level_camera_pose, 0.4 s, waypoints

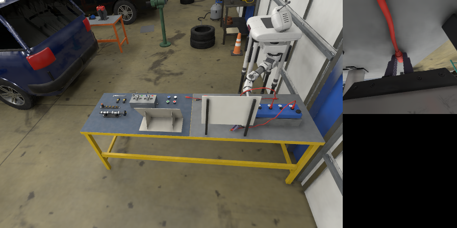R 445 1339 1132, -56 82 -13, 24 2 -97, 17. Base. Camera 1356, -7 69 72, 100 10 0
R611835533444582487524502403017 B500500500

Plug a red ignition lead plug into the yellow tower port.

R611834533444582488524502403000
